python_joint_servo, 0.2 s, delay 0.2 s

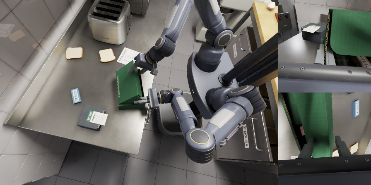R joints -4 44 35 100 97 -52 -11, 551 -15 177, 55 3 -84, 84 5 55, 52. L joints 27 73 36 123 -4 -92 124, 548 127 104, 99 6 -14, 6 -100 -1, 2. Torso joints 577. Base. Camera 597 381 783, -9 -41 -91, -100 6 7
right.servo_j([-0.068, 0.771, 0.611, 1.738, 1.699, -0.905, -0.193])
right.gripper.move(0.052)
left.servo_j([0.475, 1.281, 0.636, 2.153, -0.071, -1.614, 2.159])
left.gripper.move(0.002)
torso.move(0.577)
base.move(0.000, 0.000, 0.000)

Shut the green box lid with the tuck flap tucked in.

right.servo_j([-0.065, 0.789, 0.610, 1.712, 1.712, -0.908, -0.213])
right.gripper.move(0.020)
left.servo_j([0.475, 1.282, 0.637, 2.158, -0.077, -1.616, 2.166])
left.gripper.move(0.000)
